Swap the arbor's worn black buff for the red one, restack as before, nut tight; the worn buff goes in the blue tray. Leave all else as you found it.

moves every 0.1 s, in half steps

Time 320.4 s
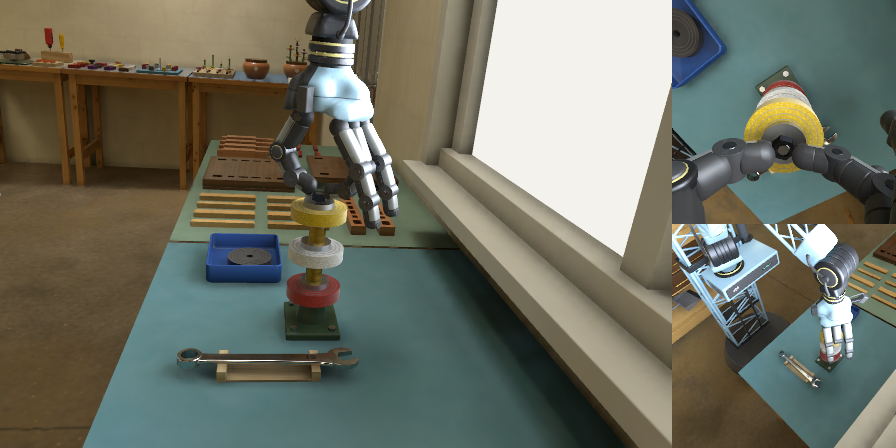C520 R501559436500600500587500451014t500480658i530597675m500517660r470596676e405431413

R501502501499598501500
R501502501497598500500
R501502501499598499500
R501502501499600499500
R500502500500600500500
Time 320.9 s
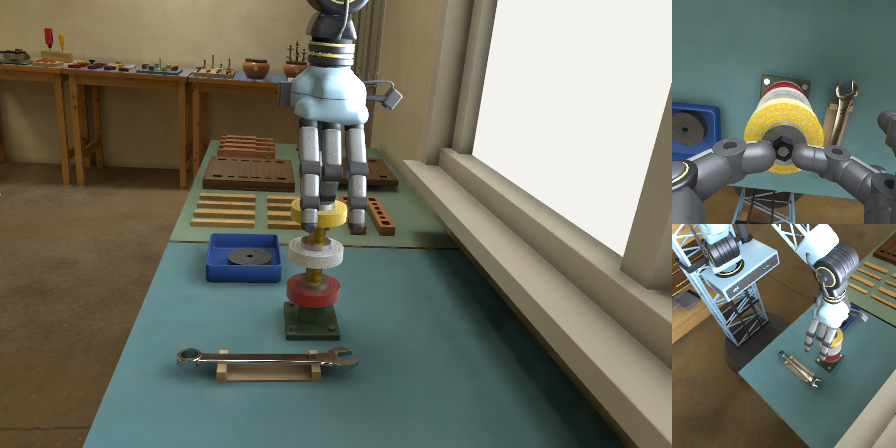C520 R501559436500600500510500401013t500480657i530595676m500517659r470595676e404430421

R500502500499598501500e499502523
R500502500499598501500
R500502500499598501500
R500502500500598500500
R500502500500598500500
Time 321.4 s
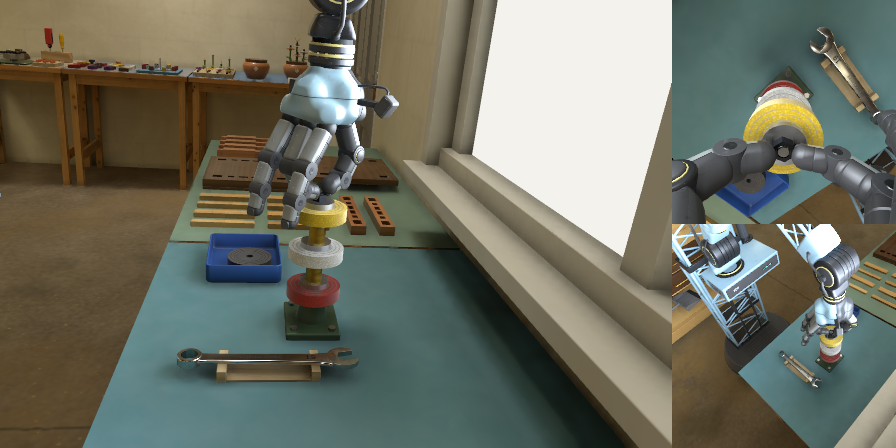C520 R501559436500600501431500428013t500481657i530595676m500517659r470595676e403430427

R500502500499598501500
R501502501499592501500
R501502501497560500500
R501500499499526499500
R501500499500504500500
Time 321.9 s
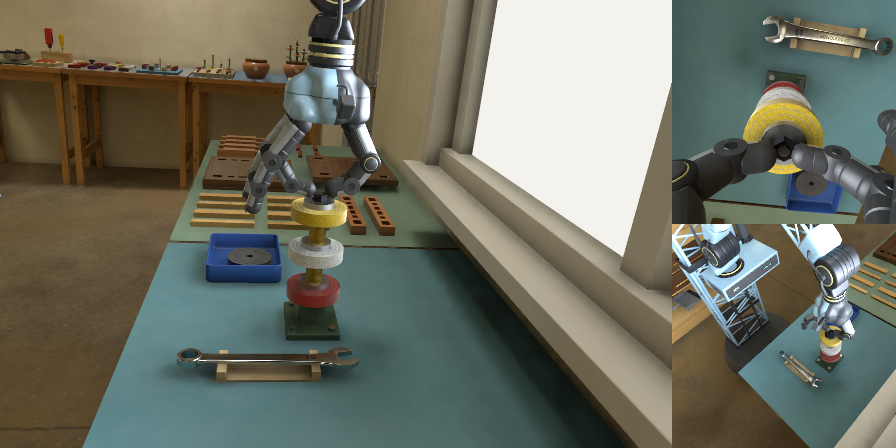C520 R501559436500600500402500481012t500481657i530595676m500517659r470595676e402430433

hold
hold
R501502499500496500500t500503499m500495498
R501502499500494500500t500499500m500499500
R501500499500494500500m500501500
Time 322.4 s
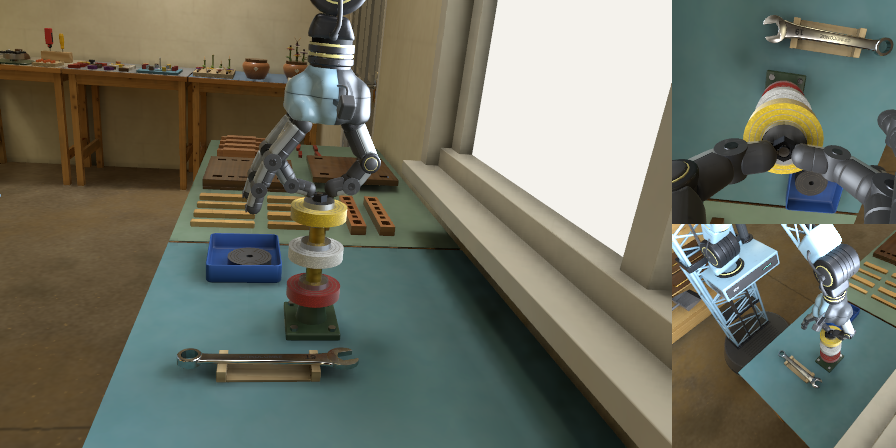C520 R501559436500600500402500480012t500481657i530595676m500517659r470595676e402430433

R501502499500488500500e502500490
R501502499500458500500t500498500m500502500
R500500500500424500500t500498500m500502500
R500500500500404500500t500497500m500503500
R500500500501400499500
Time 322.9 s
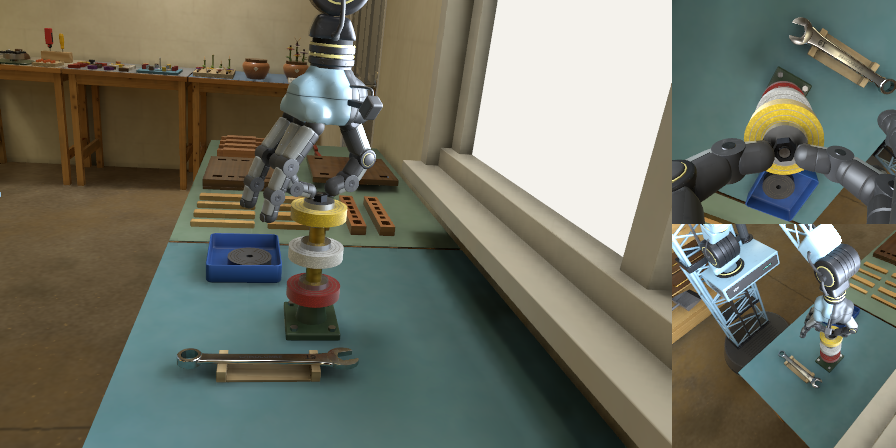C520 R501559436500600500420500439017t500479657i530595676m500520659r470595676e403430429

R500500500503402500500t500498500i500505497r500505497
R499498499501404501500i500517491r500516491
R500500500500404500500t500499501i500520488m500500501r500517491e505500469
R500500500500404500500i500517489r500516490
R500500500501402499500i500513491r500514490
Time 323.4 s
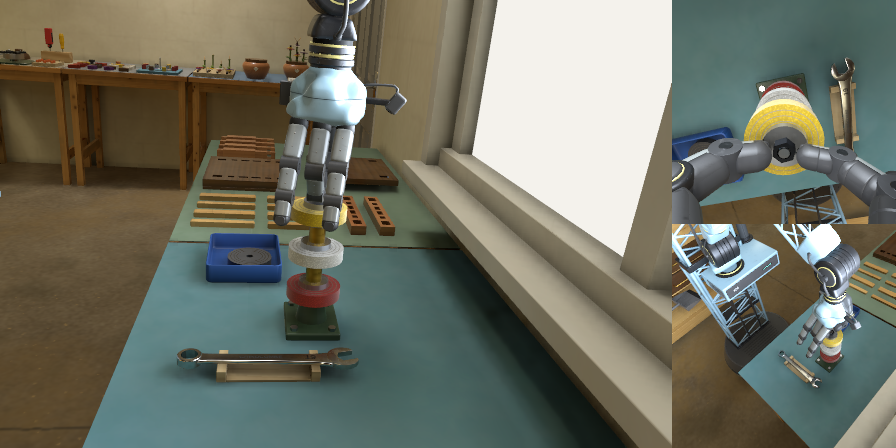C520 R501559436500600500493500400021t500477658i530613666m500521660r470612667e404430422

R500500500503402500500r500512491
R500500500501402501500i500506495r500509493
R499500499500402500500i500504496r500505496
R500500500501402499500i500504497e502504466
R499498499501402499500
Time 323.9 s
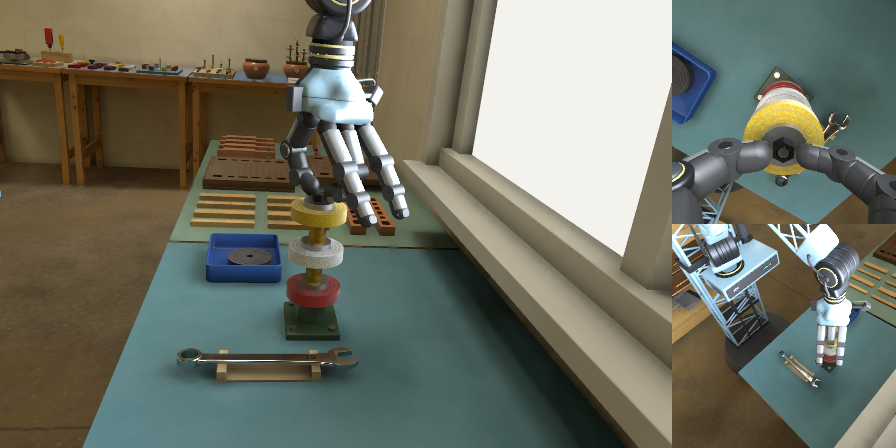C520 R501559436500600500572500430021t500477658i530624658m500521660r470624658e405431415

R500500497501402501500
R500500500501402501500
R500500503500402500500
R500500500501402499500
R500500500500400500500e508508461
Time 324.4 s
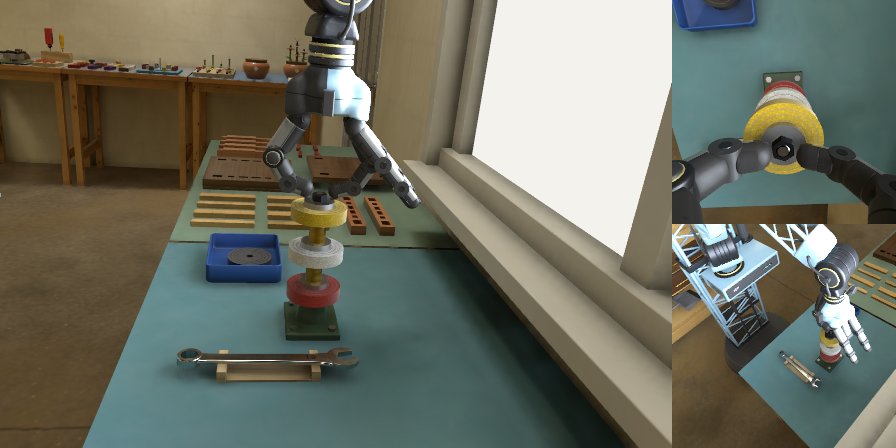C520 R501559436500600500600500509021t500477658i530625657m500521660r470625657e406432408

R501500499500402500500
R501500499501402501500
R499500499501402501500
R500500500500402500500
R500500500501402499500
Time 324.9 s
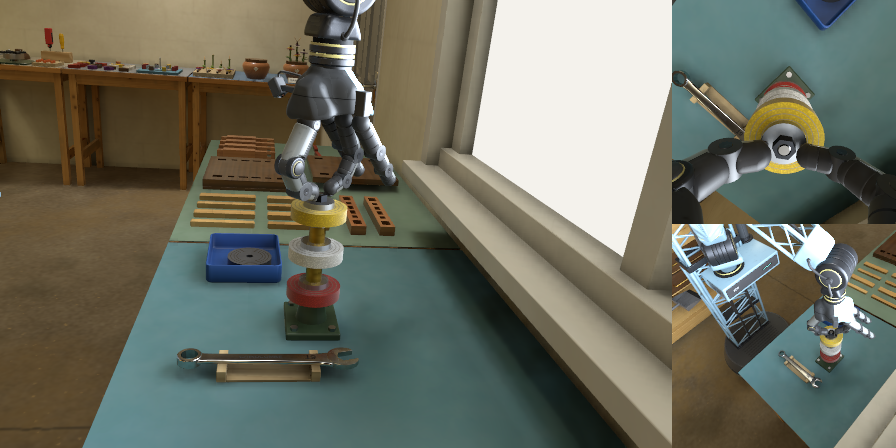C520 R501559436500600500564500577021t500477658i530625657m500521660r470625657e408435398

R500500500500402500500e510516457
R499500499500402500500
R500500500501402501500
R500500500501402501500
R500500500500402500500
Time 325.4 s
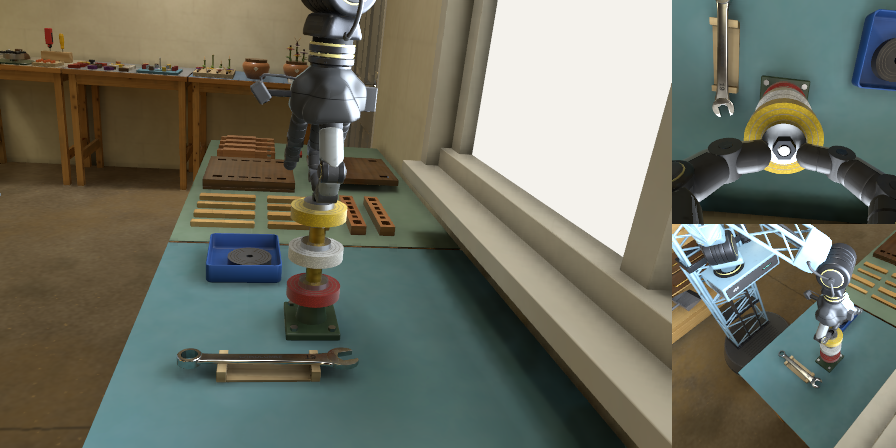C520 R501559436500600500474500597021t500477658i530625657m500521660r470625657e410439387

R500500500501406499500
R500498500501436499500
R501500499500472500500
Re505506493
hold
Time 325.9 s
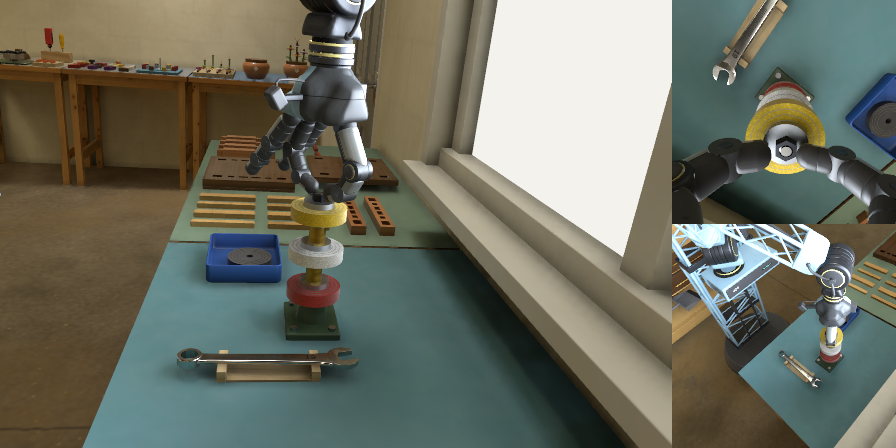C520 R501559436500600500434500575021t500477658i530625657m500521660r470625657e412442381

hold
hold
R500500503t500503500m500497500
R499502501t500505500m500495500
R500502500500502500500m500495500
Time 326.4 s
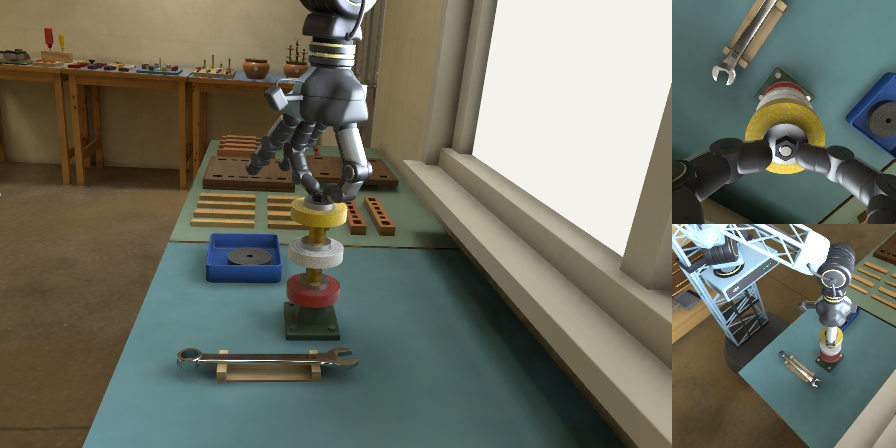C520 R501559436500600500434500575017t500479658i530625657m500519660r470625657e412442381

R500502500500504500500t500504500m500500499
R501502499500508500500t500504500m500501500
R500502500500508500500t500499500m500499500
R500500500500508500500t500501499i500498501m500493498r500499501
R500500500500512500500t500500498i500497502r500497502
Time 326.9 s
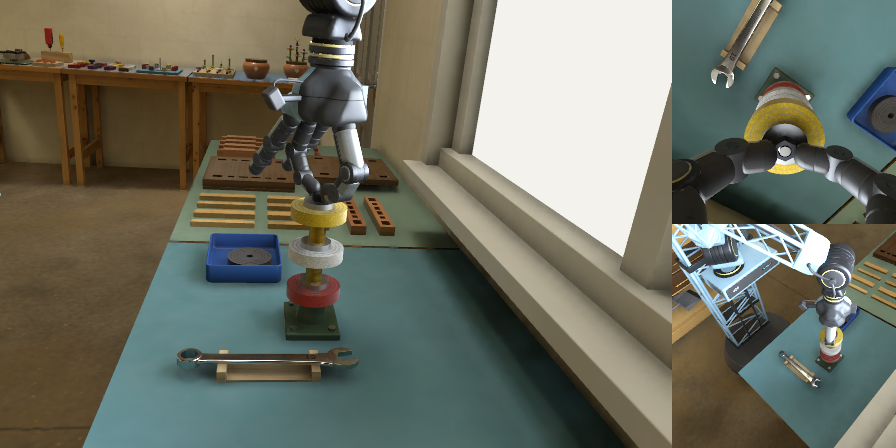C520 R501560436500600500438500579013t500482658i530624658m500518660r470625657e412442382

R499502499500542500500t500502498i500497503r500497503
R499502499500576500500i500495504r500497502
R501500499500596500500i500495504r500495504
R501502499500600500500r500496503
R501502499499598501500i500497502r500496503
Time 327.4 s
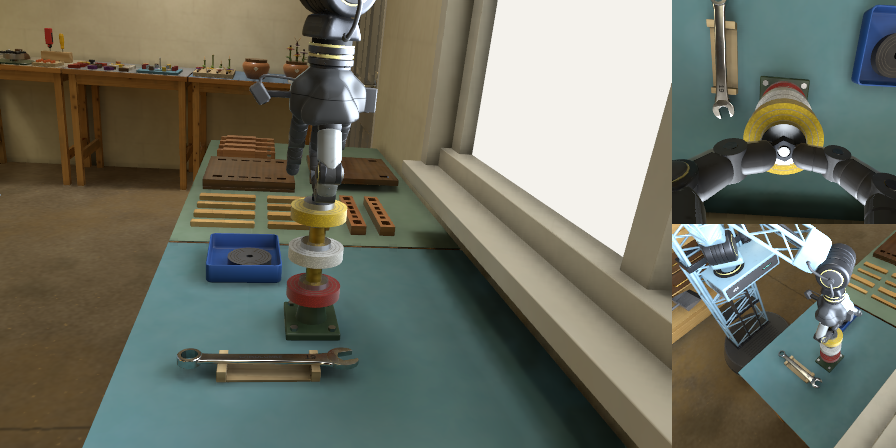C520 R501560436500600500495500600013t500481657i530617663m500517660r470618662e409438390

R500502500499598501500i500498502m500494498r500497502e492486536
R500502500500598500500t500503499i500498502r500497502
R499502499500598500500i500498502m500493497r500497502
R500502500500598500500
R500502500500598500500t500504498m500492496r500498502
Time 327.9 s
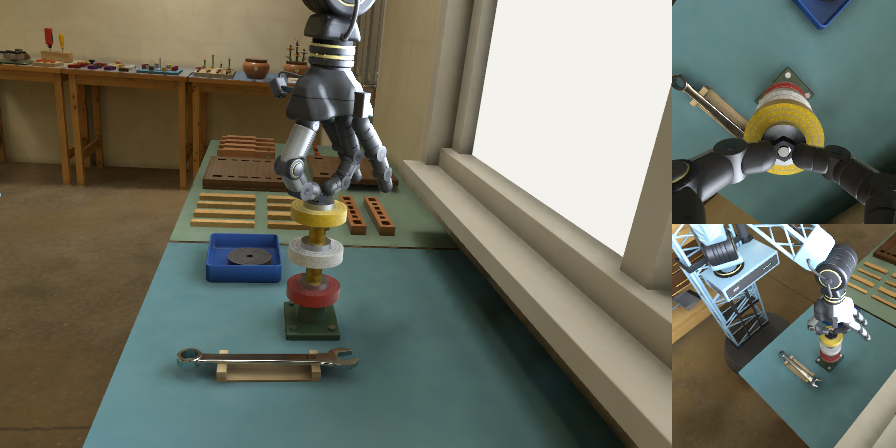C520 R501560436500600500572500569013t500481657i530615665m500517660r470614665e407434400

R500502500499598499500
R500502500499598501500t500505498i500499500m500491496r500497502
R500502500499598501500e497494530
R500502500500598500500t500506497i500498501m500489495r500497502
R500502500499598499500t500507497i500496503r500498501
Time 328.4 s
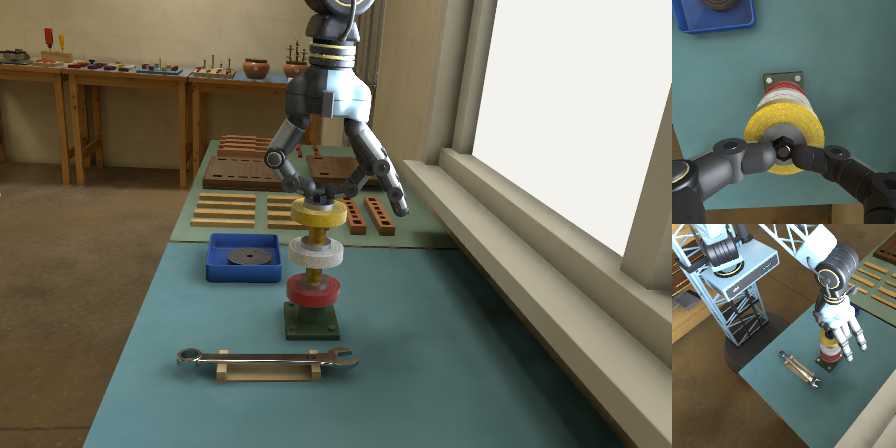C520 R501560436499600500599501490013t500481658i530613666m500517660r470611667e406432409

R500502500499598499500t500507496m500488494r500498502
R500502500499598501500t500508496i500496503m500487494r500497502
R500502500499598501500i500496502m500487493r500497502
R500502500499598501500e497498524
R500502500499596499500t500509495i500497501m500485492r500497501
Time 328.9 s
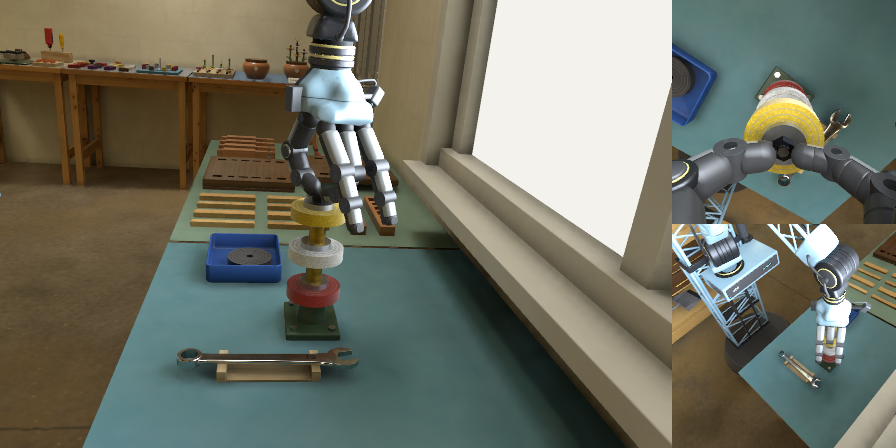C520 R501560436499600500557501418012t500481658i530607670m500516660r470607670e405431417

R501504501499596499500t500510495i500498501r500497501
R501504501497598500500i500498502m500484491r500497501
R501504501499598501500
R503504500500598500500t500511494i500497502m500482490r500498502
R501504499500598500500
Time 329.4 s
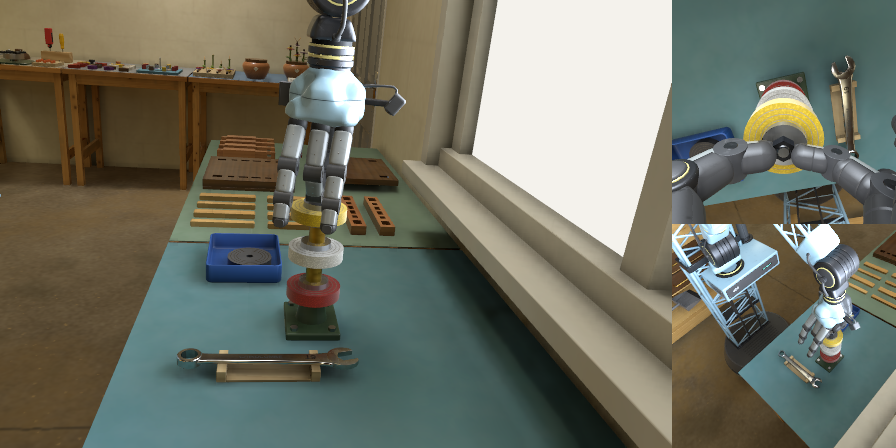C520 R501560436500600500475500403012t500481658i530605672m500516660r470604671e404430424

R501504499499598501500t500512494m500481490r500497502e500500524
R503504500499598501500t500513493i500497501m500480489r500496502
R501504499499598501500
R501504499497598500500i500496502m500479488r500497501
R501504499497592500500
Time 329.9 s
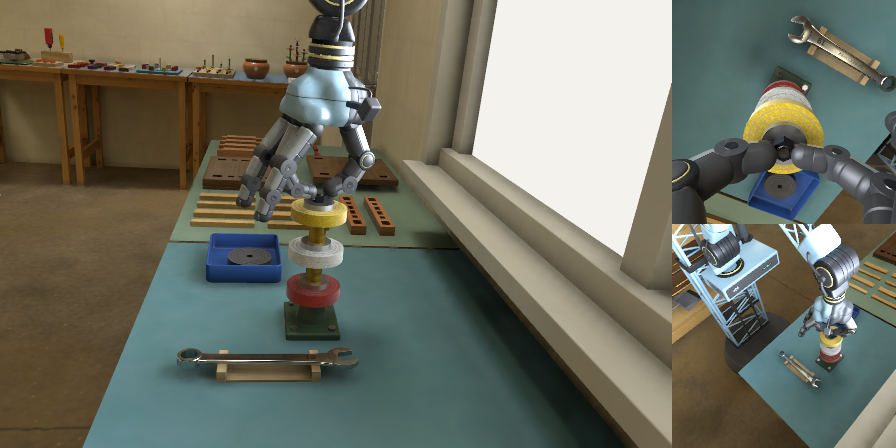C520 R501560436500600500410500456012t500482658i530600674m500517660r470599674e403430431

R501504499500560500500t500514492i500497502m500477487r500497501
R501504499500524500500
Ri500497501r500497501
hold
hold
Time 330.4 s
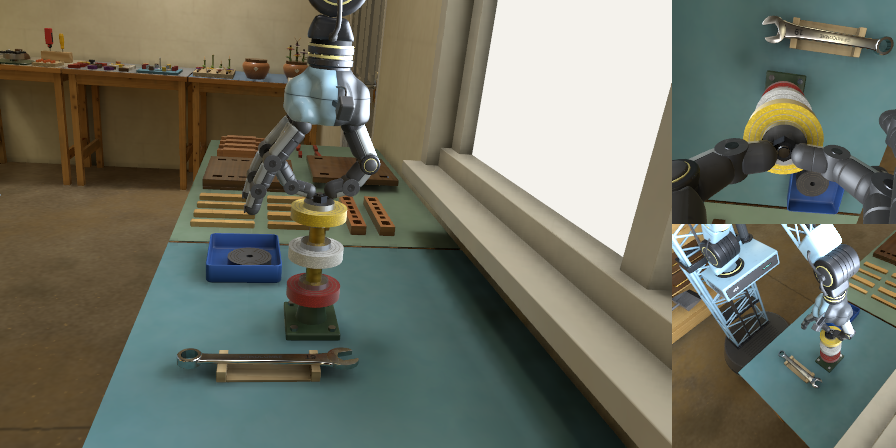C520 R501560436500600500402500481012t500482658i530595676m500517660r470595675e403430433

R501502499t500507496m500488494r500500501
Rt500499500i500502500m500499500r500501500
R501500499m500501500e501502507
R501496499i500501500e498502513
R500478500t500498500m500501500
R500458500t500498500m500501500
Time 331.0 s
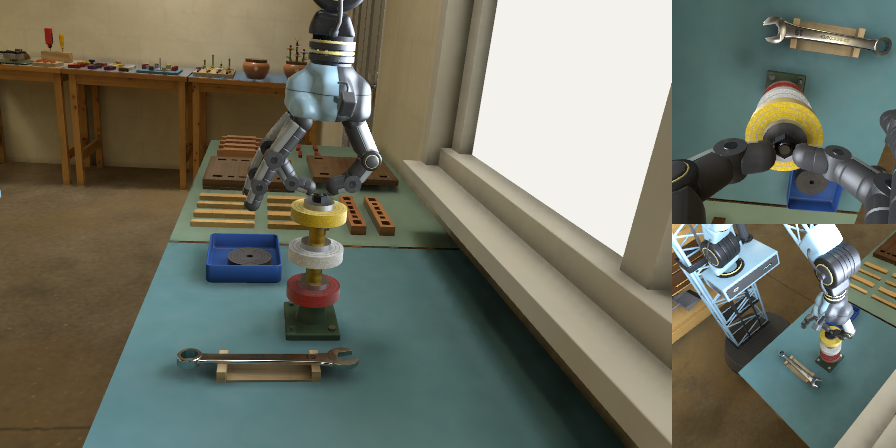C520 R501557436500600500402500481014t500481658i530597676m500518660r470596676e402430435

R499446499t500494500i500509495m500505500r500510495
R500454500t500493500i500516490m500507500r500519489
R501472501i500517490r500520488
Ri500516489r500518488
Ri500513490r500512491
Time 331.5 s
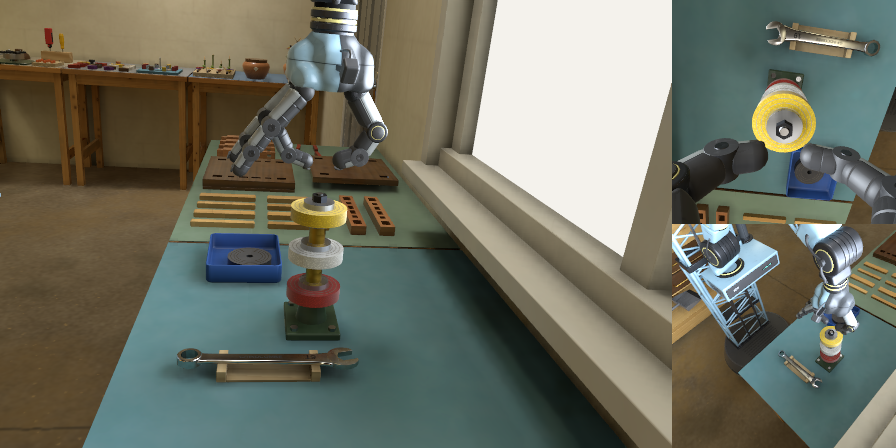C520 R501549436500600500402500481027t500474657i530616664m500524660r470619662e398428434

Ri500510492r500507494
Rr500503497
Rt500497504i500502499m500503503r500501499
Rt500485514i500492507m500516513r500497503
Rt500462521i500481514m500540520r500484511
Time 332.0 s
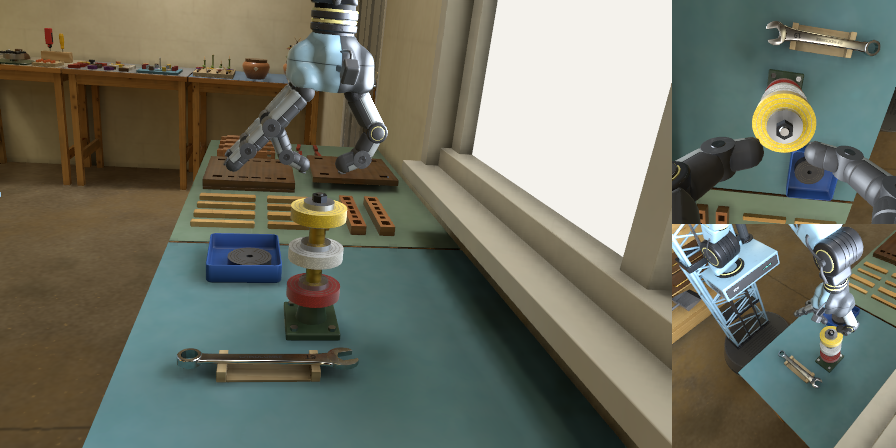C520 R501549436500600500402500481044t500466666i530620661m500533669r470619662e398428434

Rt500446517i500471518m500551516r500474515
Rt500452507i500475514m500545506r500476513
Rt500466498i500483508r500484508
Rt500483496m500514497r500493503
Rt500491497m500508498
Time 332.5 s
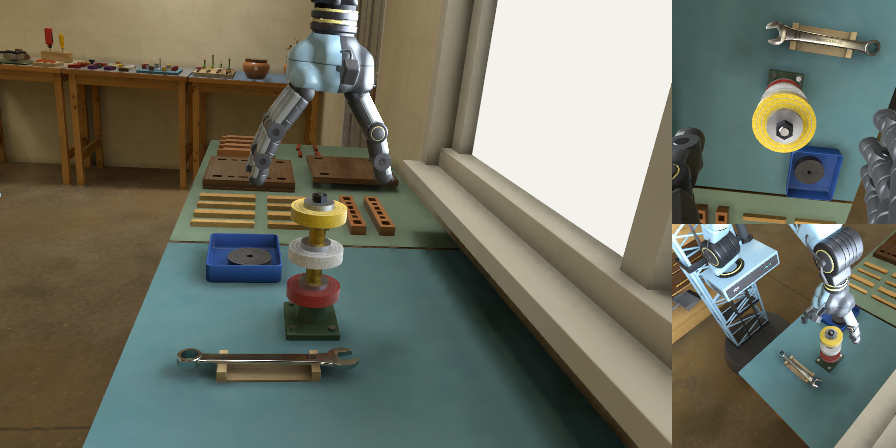C520 R501549436500600500402500481152t500410677i530591678m500586679r470591678e398428434

Rt500496499
R499498496500486500500t500501499i500496500m500497499r500496500
R496494490500462500500t500506500i500493500m500492500r500493500
R492488483500436500500t500510500i500490500m500489500r500490500
R491486478501420501500t500511500i500490500m500490500r500490500
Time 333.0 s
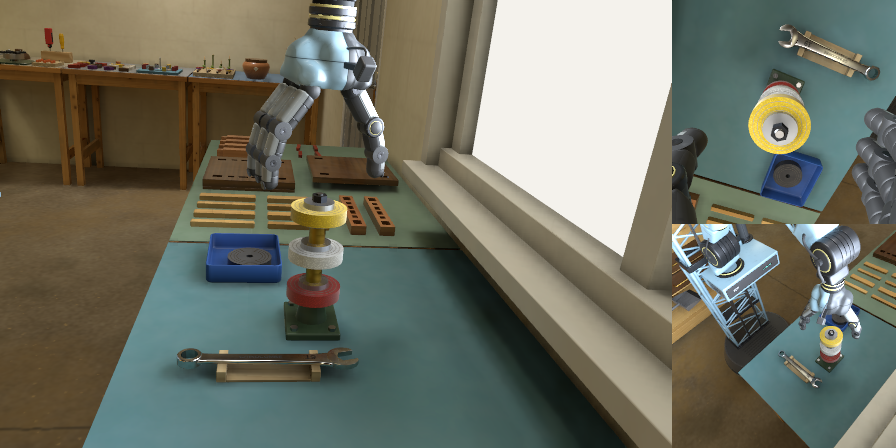C520 R500548434500600500413500451141t500415676i530582679m500580678r470582678e397427432

R491486478501412501500t500510500i500490500m500490500r500490500
R491486478503412500500t500508500i500490500m500489500r500489500
R488484478501412499500t500507500i500490500m500489500r500489500
R488484478500414500500t500506500i500489500m500489500r500489500
R490486477500414500500t500507500i500489500m500489500r500489500
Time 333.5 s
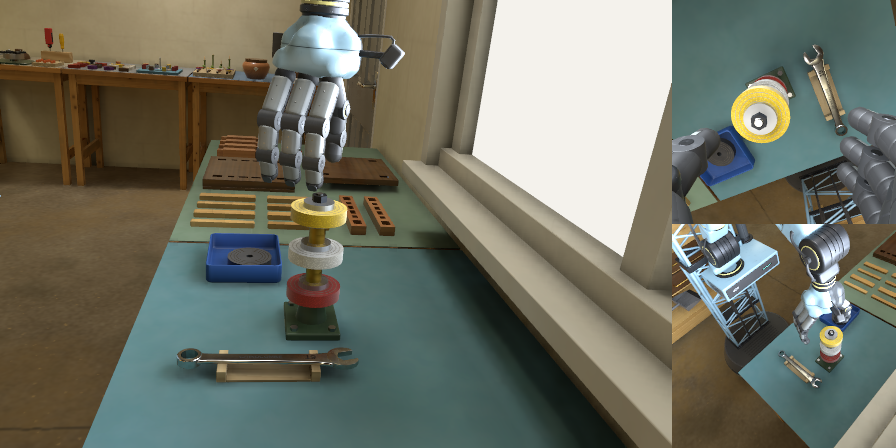C520 R498544428500600500471500404114t500427677i530566679m500564678r470565678e394425425

R491486478501414501500t500507500i500489500m500489500r500489500
R490486477500412500500t500508499i500489500m500489500r500489500
R491486478500412500500t500509499i500489500m500489500r500489500
R491488478500414500500t500509499i500489500m500489500r500488500
R491486478501414501500t500510500i500489500m500488500r500488500
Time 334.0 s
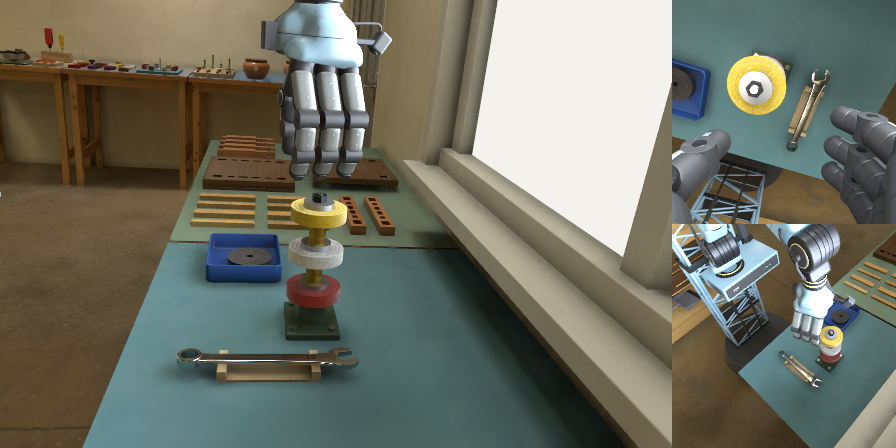C520 R496541423500600500545500411087t500438676i530550678m500548678r470549678e391424420

R491484478501412501500t500510500i500488500m500488500r500488500
R491484478500412500500t500511500i500488500m500488500r500488500
R490486480501414499500t500510500i500488500m500489500r500488500
R490486480501414499500t500510500i500494500m500494500r500495500
R491486478501414501500t500511500i500494500m500496500r500495500e489496475
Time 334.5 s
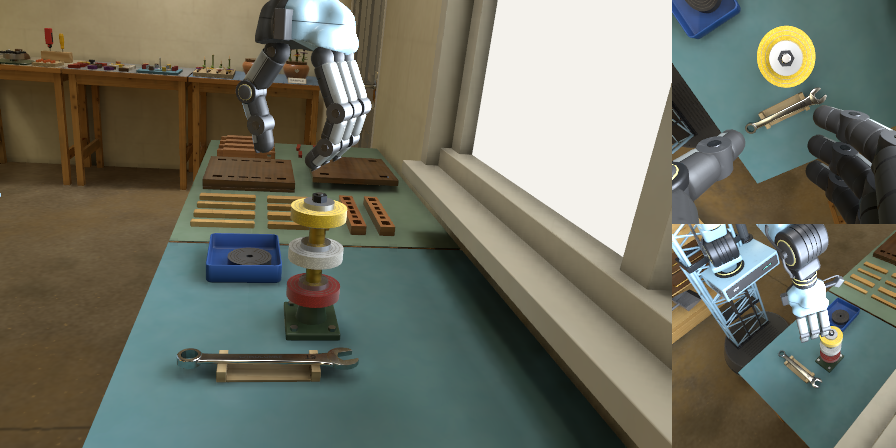C520 R493537418500600500594500467058t500452676i530535679m500533678r470534678e387422415

R491486478500412500500t500512500
R491490478500412500500t500512500
R491492478500412500500t500503499i500497499m500498499r500497499
R491498478500414500500t500501500i500499500m500499500r500499500
R490504477501414501500t500502500
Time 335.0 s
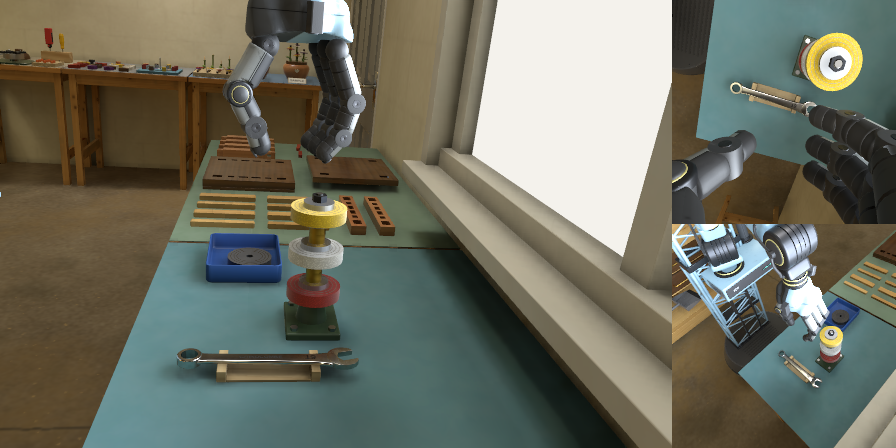C520 R491535412500600500591500541047t500461676i530531678m500531678r470531678e384421411

R490512477500412500500t500503500i500499500m500499500r500499500
R491522478500412500500t500510498i500495499m500496499r500495499
R491536478500412500500t500502500i500500499m500501500r500501500
R490556477500412500500t500502500i500501500r500501500
R490576480500414500500
